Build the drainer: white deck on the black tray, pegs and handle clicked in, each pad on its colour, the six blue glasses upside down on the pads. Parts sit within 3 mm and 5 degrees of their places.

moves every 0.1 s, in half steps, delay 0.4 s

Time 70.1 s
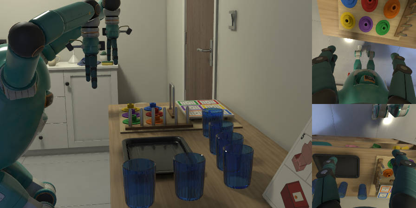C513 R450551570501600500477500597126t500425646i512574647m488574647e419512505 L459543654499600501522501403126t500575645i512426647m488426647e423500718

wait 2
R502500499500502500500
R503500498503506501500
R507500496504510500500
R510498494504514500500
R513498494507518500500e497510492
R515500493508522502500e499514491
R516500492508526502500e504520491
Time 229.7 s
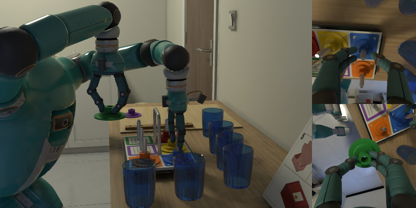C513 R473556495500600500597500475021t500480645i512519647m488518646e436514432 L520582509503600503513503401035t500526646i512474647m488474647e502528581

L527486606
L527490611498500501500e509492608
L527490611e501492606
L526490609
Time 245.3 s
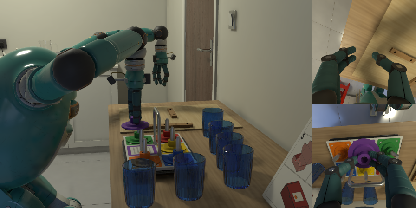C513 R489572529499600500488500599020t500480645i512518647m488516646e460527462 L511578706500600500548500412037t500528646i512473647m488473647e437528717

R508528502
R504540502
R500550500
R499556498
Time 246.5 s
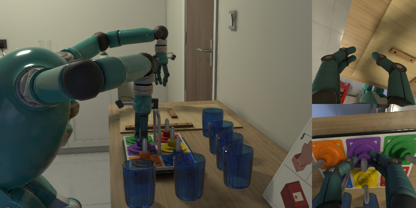C513 R493592530497600500488500599020t500480645i512518647m488516646e463533462 L511578706500600500548500412037t500528646i512473647m488473647e437528717

R501440502t500496500i500504500m500504500
R502426503502498499500t500494500i500507500m500508500
R505418508501496497500t500496500
R510414512501494494500t500498500m500505500
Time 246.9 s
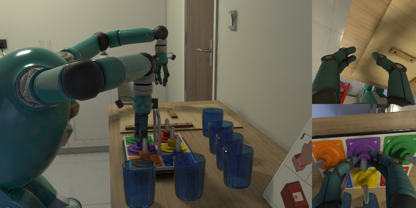C513 R493589530497600500488500599025t500477646i512520647m488518646e463531462 L511578706500600500548500412037t500528646i512473647m488473647e437528717

R518420524503488489500
R526430533504482483500
R529448538504480481500
R529466538503482482500e524486523
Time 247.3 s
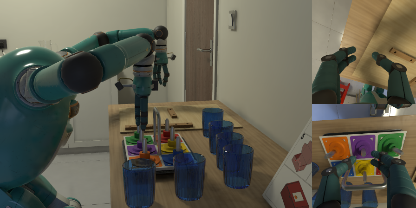C513 R494572531499600501486499599037t500472646i512526647m488525646e465528464 L510578706500600500548500412037t500528646i512473647m488473647e437528717

R522480531502486485500e516488518
R513488520501490490500e511496510
R507496507
hold
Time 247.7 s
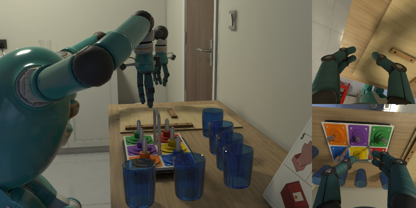C513 R500559538511599504473499596038t500472646i512527647m488527646e471525469 L511578706500600500548500412037t500528646i512473647m488473647e437528717

hold
R498500501502500499500
hold
R500500500
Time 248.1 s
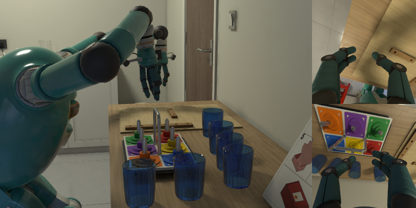C513 R502557542516599505468500595038t500472646i512527647m488527646e472524471 L511577706500600500548500412037t500528646i512473647m488473647e437528717

B500500499
B500499489
B499498471
B498498454
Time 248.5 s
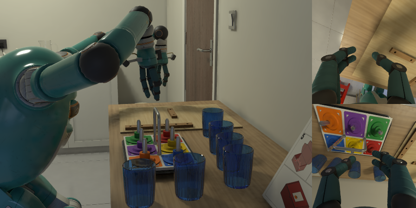C513 R502557542517598506468500595038t500472646i512527647m488527646e472524471 L510578706500600500548500412037t500528646i512473647m488473647e437528717

B498497446
B498497447
B499498458
B499499477
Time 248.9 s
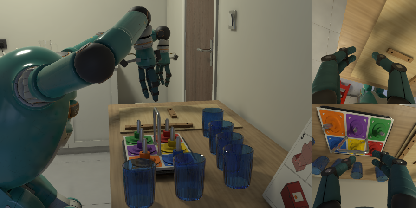C513 R501557537517598505471500596038t500472646i512527647m488527646e468524467 L515578701500600500544500410037t500528646i512473647m488473647e441528715

hold
hold
hold
hold
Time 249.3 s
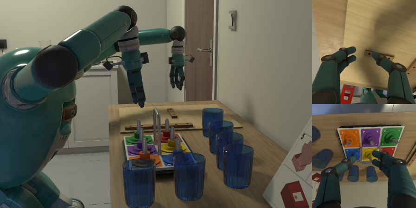C513 R491557518518598503487500599038t500472646i512527647m488527646e447524455 L531577678500600500529500404037t500528646i512473647m488473647e461528703

hold
hold
R494510502
R487524501499500503500
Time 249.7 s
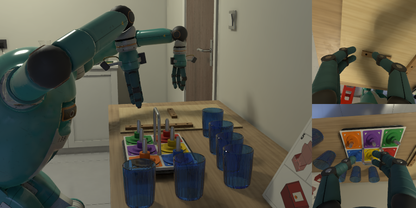C513 R491557519518598503487500599038t500472646i512527647m488527646e447524455 L531578678500600500529500404037t500528646i512473647m488473647e461528704

R475546502499500506500
R464566504498500508500
R457584503499500510500
R454594505499500510500
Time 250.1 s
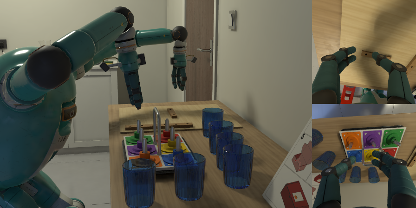C513 R490559519517599502487500599038t500472646i512527647m488527646e446525454 L531578678500600500529500404037t500528646i512473647m488473647e461528704

R455594504499500510500
R461584506500498507500
R472562504500498507500
R481542503
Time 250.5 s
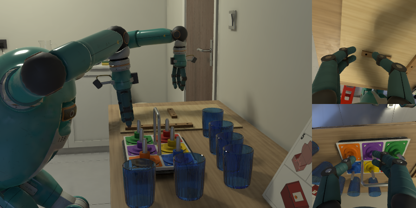C513 R481576519510599501487500599038t500472646i512527647m488527646e444529452 L531578678500600500529500404037t500528646i512473647m488473647e461528704

R489522502
hold
hold
hold
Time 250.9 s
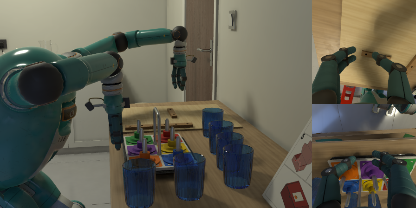C513 R475590520506600501486500599038t500472646i512527647m488527646e443533450 L531578678500600500529500404037t500528646i512473647m488473647e461528704

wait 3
R502508499
R504516500e504502502
R507524500e506506501
R508526502e507506503
R507524500
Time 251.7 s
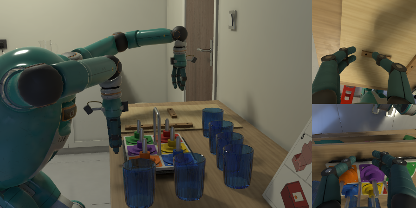C513 R474591520506600501486500599038t500472646i512527647m488527646e443534450 L531578678500600500529500404037t500528646i512473647m488473647e461528704

R509512499
R510506501
R508502502
R507500503
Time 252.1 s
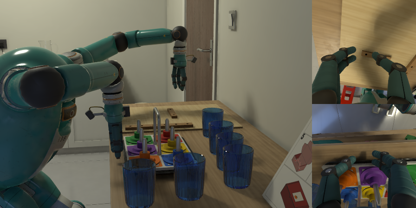C513 R475597520505600501486500599038t500472646i512527647m488527646e444535451 L531578678500600500529500404037t500528646i512473647m488473647e461528704

R507500503
hold
R504500502m500501501
hold
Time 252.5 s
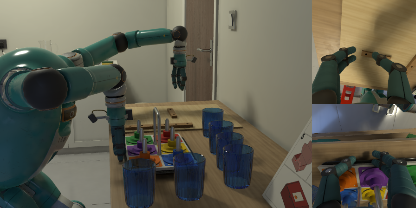C513 R477598521505600501486500599038t500472646i512527647m488526646e445536451 L531577678500600500529500404037t500528646i512473647m488473647e461528704

hold
hold
Rm500502500
R500500500
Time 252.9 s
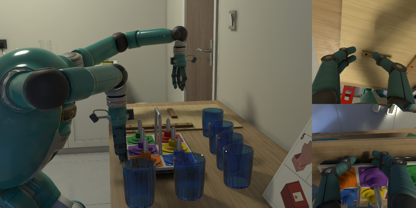C513 R478598521505600501486500599038t500472646i512527647m488526646e446536451 L531578678500600500529500404037t500528646i512473647m488473647e461528704

R497498499
R497488499m500502500
R497472499m500501500
R507452500m500499500
R522434501499500503500
R539422502
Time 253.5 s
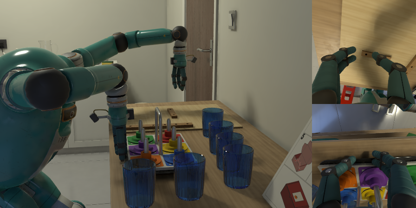C513 R478597521505600501486500599038t500472646i512527647m488528647e446536451 L531578678500600500529500404037t500528646i512473647m488473647e461528704

R554414504499500503500
R564412504499500503500
R570414503499500503500
R578426503499500503500e550480542
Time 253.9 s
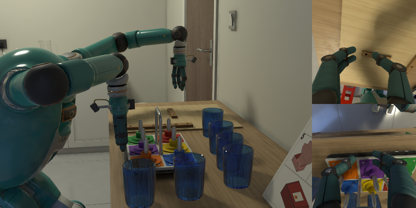C513 R481586521505600501486500599038t500472646i512527647m488527647e448532453 L531578678500600500529500404037t500528646i512473647m488473647e461528704

R586442505498500504500e550478546
R591470506498500504500e548476550
R596502506499502503500e546492547
R592534503499502503500e547514544
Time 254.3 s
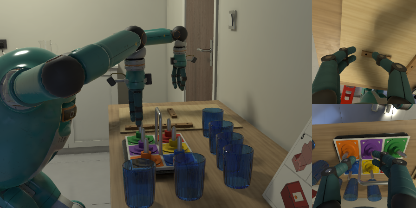C513 R494567522502600501486500599038t500472646i512527647m488527647e457529461 L531578678500600500529500404037t500528646i512473647m488473647e461528704

R585562503499500503500e544526541
R578580503499500503500
R573586504
R565588502498500501500
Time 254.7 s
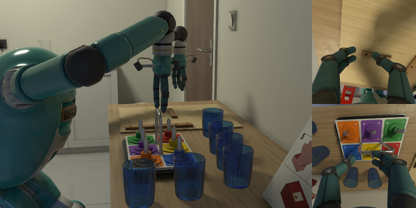C513 R514562523499600500487500599038t500472646i512527647m488527647e468527471 L531577678500600500529500404037t500528646i512473647m488473647e461528704

R558580501
R546564502500500500500
R532544501
R517524501
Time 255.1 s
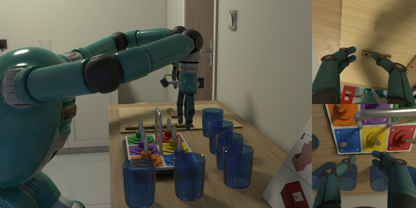C513 R530579524496600500487500599038t500472646i512527647m488527647e476535479 L531578678500600500529500404037t500528646i512473647m488473647e461528704

hold
hold
R500500500
hold
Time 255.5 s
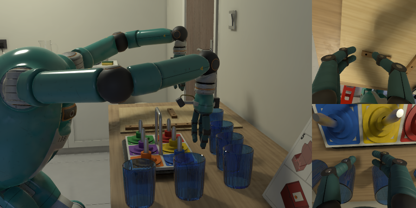C513 R539591524495600499487500599038t500472646i512527647m488527647e480540484 L531578678500600500529500404037t500528646i512473647m488473647e461528704

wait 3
R497508499
R497516499
R496524498
R493526497500502500500
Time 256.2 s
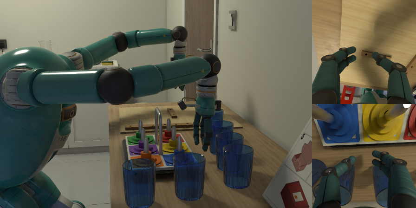C513 R539591524495600499487500599038t500472646i512527647m488527647e480541484 L531578678500600500529500404037t500528646i512473647m488473647e461528704

R492520498
R492512498
R493506500
R493502500e497492495
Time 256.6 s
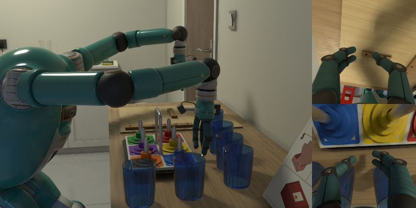C513 R539596524495600499487500599038t500472646i512527647m488527647e479543483 L531578678500600500529500404037t500528646i512473647m488473647e461528704

R492502503
hold
R497502502
Ri500502500
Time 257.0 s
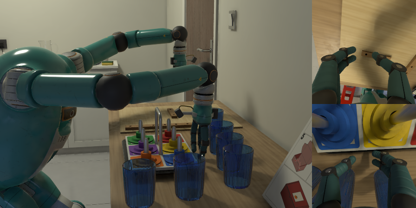C513 R537597524495600500487500599038t500472646i512526647m488527647e478543481 L531578678500600500529500404037t500528646i512473647m488473647e461528704

hold
hold
Ri500503501
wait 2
Ri500504501
hold
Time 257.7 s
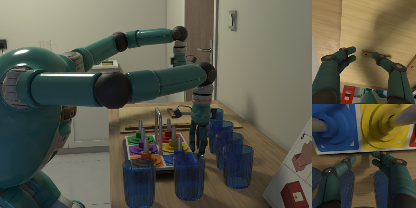C513 R536597524495600500488500599038t500472646i512526646m488527647e478542481 L531578678500600500529500404037t500528646i512473647m488473647e461528704

hold
R497502502
Ri500504501
R495502503
R495502503i500505502
hold
R497502502
Ri500505501
hold
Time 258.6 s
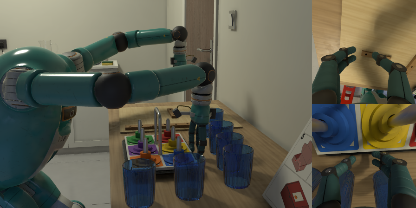C513 R536597525495600500488500599038t500472646i512526646m488527647e478542481 L531578678500600500529500404037t500528646i512473647m488473647e461528704

Ri500505501
Ri500505501
Ri500505501
hold
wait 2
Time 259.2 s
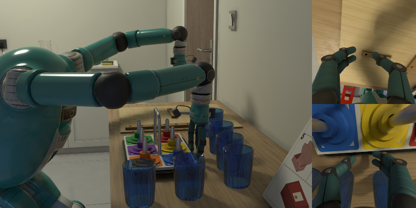C513 R535597525495600500487500599039t500471646i512528647m488527647e478542481 L531578678500600500529500404037t500528646i512473647m488473647e461528704

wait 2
R500500500t500501500
R503496501t500501499i500504501
R502482503498502501500
R500466507498504501500i500499500
R490452514497512499500t500499500i500497499
R479442523496520498500i500496499
R465436531496528498500
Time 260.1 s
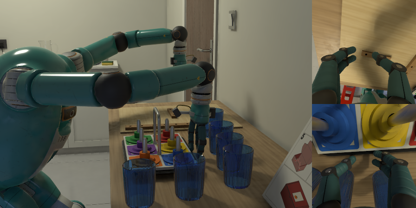C513 R536597525495600500487500599039t500472645i512531648m488527647e478542481 L531578678500600500529500404037t500528646i512473647m488473647e461528704

R455434538496534498500
R450436541494538499500
R448436542494538499500e497458511
R449436544493538497500e498454515
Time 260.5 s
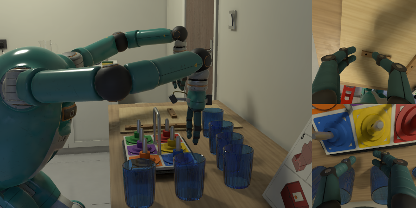C513 R531584530496600498501502600038t500472645i512528647m488527647e478536482 L531578678500600500529500404037t500528646i512473647m488473647e461528704

R448438542493538497500e491440515
R448446542496538498500e491446515
R450456541496540498500e495460518
R449474544495540496500e500474519
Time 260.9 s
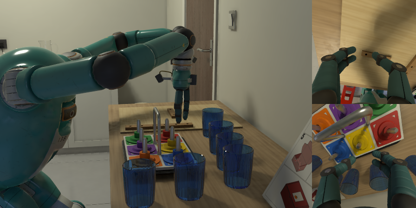C513 R520570538498600495529506595038t500472645i512527647m488527647e477528483 L531578678500600500529500404037t500528646i512473647m488473647e461528704

R449492544495540496500e501476521
R449514544495538496500
R448534542495538496500
R448548542497538495500
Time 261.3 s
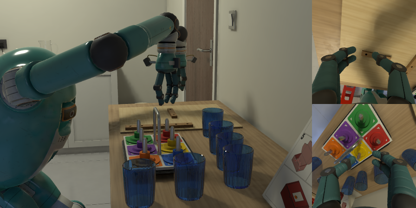C513 R511561546499600492552508585038t500472645i512527647m488527647e476520486 L531578678500600500529500404037t500528646i512473647m488473647e461528704

R448554542497540495500
R448558542497540495500
R447560543496538493500
R448558542496538493500
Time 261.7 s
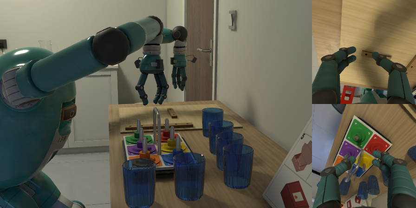C513 R498567556500599488577507564038t500472645i512527647m488527647e477517492 L531578678500600500529500404037t500528646i512473647m488473647e461528704

R448558542496538493500
R454554539498536494500
R459548536498532494500
R468534525498524497500
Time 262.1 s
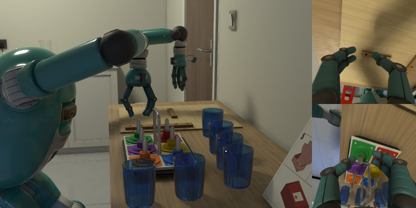C513 R487580565502599485592504539038t500472645i512527647m488527647e481519499 L531578678500600500529500404037t500528646i512473647m488473647e461528704

R479522516499516498500
R491512508
hold
R500500500500500500500
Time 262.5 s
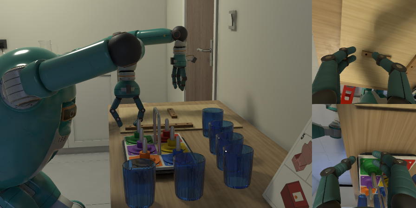C513 R478590573502598483598501517038t500472645i512527647m488527647e484521509 L531578678500600500529500404037t500528646i512473647m488473647e461528704

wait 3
R500500500
hold
hold
R499508498
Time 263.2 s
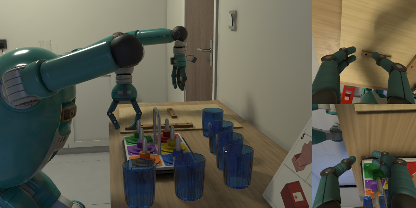C513 R477591574502598483599500514038t500472645i512527647m488527647e484521510 L531578678500600500529500404037t500528646i512473647m488473647e461528704

R500516496
R501526494
R502530492
R500524493
R502514492
R502506492
R502502492
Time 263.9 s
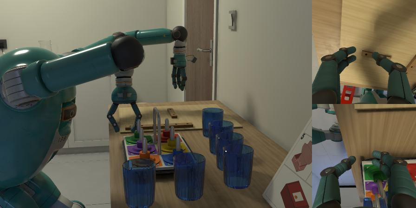C513 R477595573502598483599500514038t500472645i512527647m488527647e485524510 L531578678500600500529500404037t500528646i512473647m488473647e461528704

R502502492
R503502493
R503502493
Rm500502501
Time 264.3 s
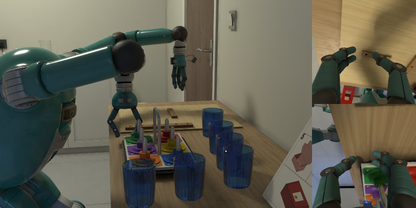C513 R477598571502598483599500514038t500472645i512527647m488527646e485525508 L531578678500600500529500404037t500528646i512473647m488473647e461528704

hold
Rm500503501
R501502497
hold
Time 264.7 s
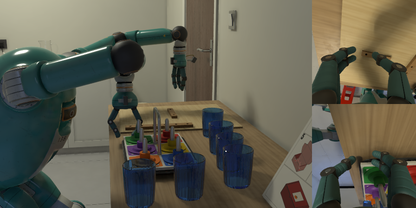C513 R478598570502599483599500514037t500472645i512527647m488525646e485525507 L531578678500600500529500404037t500528646i512473647m488473647e461528704

Rm500504501
hold
hold
R502502499m500504501
hold
Rm500505502
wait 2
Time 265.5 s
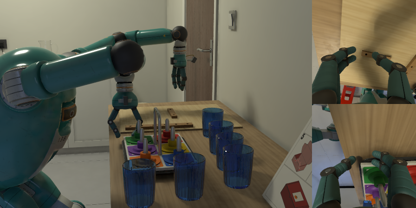C513 R478598570502598483599500514038t500472645i512527647m488526647e485525507 L531578678500600500529500404037t500528646i512473647m488473647e461528704

R501500502
R501496502m500506501
R499486503500498500500
R496474500500496500500m500501500
R490468492501488502500m500497499
R486470481502480503500m500496499
R480478468503472505500
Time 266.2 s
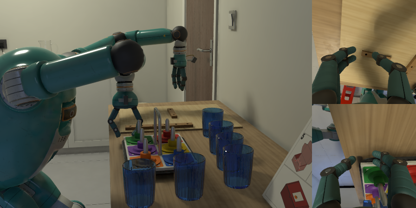C513 R478596570502598483599500515040t500472645i512527647m488531648e485524507 L531578678500600500529500404037t500528646i512473647m488473647e461528704

R476484458505466504500
R476490454503464505500
R478494455503462505500
R483496454503462505500
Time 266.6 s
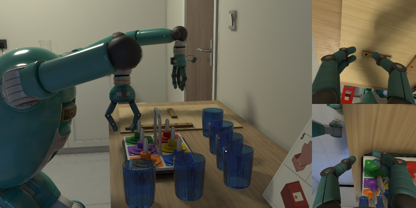C513 R475590566503599484596502528039t500472645i512527647m488528647e483522502 L531578678500600500529500404037t500528646i512473647m488473647e461528704

R486496455503462505500
R488496455502462503500
R491496456504460502500
R500500455502460503500
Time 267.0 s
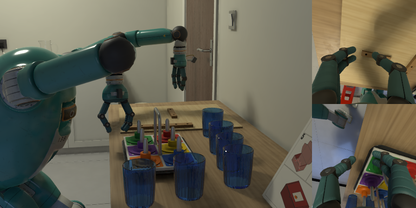C513 R470589557503599488584504554038t500472645i512527647m488527647e479523490 L531578678500600500529500404037t500528646i512473647m488473647e461528704

R507500455502462503500
R514500455502462503500e459506443
R519502455504462502500e454504446
R520504457503460501500
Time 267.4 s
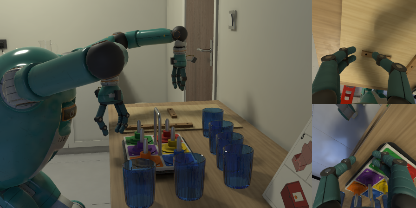C513 R469588547504600491565504576038t500472645i512527647m488527647e472525478 L531578678500600500529500404037t500528646i512473647m488473647e461528704

R520504457503460501500
R516504457503460501500
R511504458503462501500
R507506458502462499500
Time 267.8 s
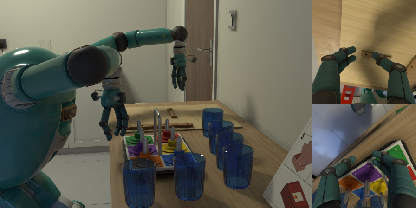C513 R472588539504600494544503590038t500472645i512527647m488527647e465526469 L531578678500600500529500404037t500528646i512473647m488473647e461528704

R504506462502462499500
R501506464502462499500
R499508468503466501500
R497506476503476501500
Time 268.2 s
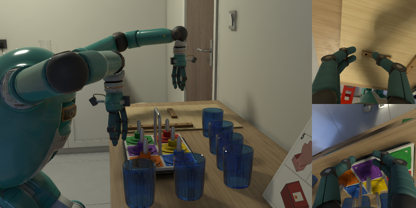C513 R475590528505600498513502599038t500472645i512527647m488527647e453529457 L531578678500600500529500404037t500528646i512473647m488473647e461528704

R498504485502484499500
R499502491
R501502497500496500500
R500500500
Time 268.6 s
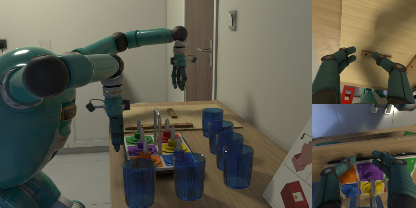C513 R475591522505600501489500599038t500472645i512527647m488527647e444529452 L531578678500600500529500404037t500528646i512473647m488473647e461528704

hold
hold
hold
hold
